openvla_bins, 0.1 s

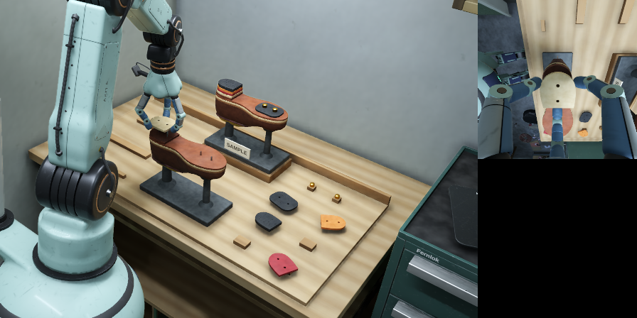R -194 -94 1418, -8 82 57, 91 -17 37, 57, tips 0 -36 146, 32 19 146, -32 18 146. Base. Camera 962, 7 -82 -57

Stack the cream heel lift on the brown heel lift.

128 130 130 129 128 129 76 128 128 128 128 128 128 128 128 128 128 128 128
